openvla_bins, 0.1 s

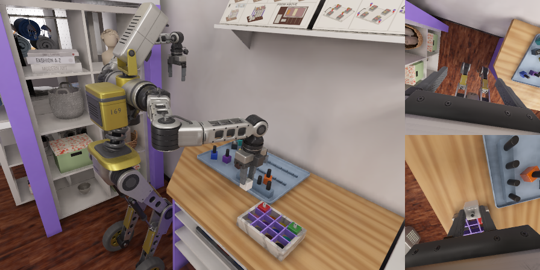R 160 158 851, -5 90 43, 79 -23 57, 33. L -148 -333 1354, -5 90 43, 69 35 -64, 110. Base. Camera 628, 5 -90 -43

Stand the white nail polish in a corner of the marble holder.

128 139 113 129 126 126 1 128 128 128 128 128 128 255 128 128 128
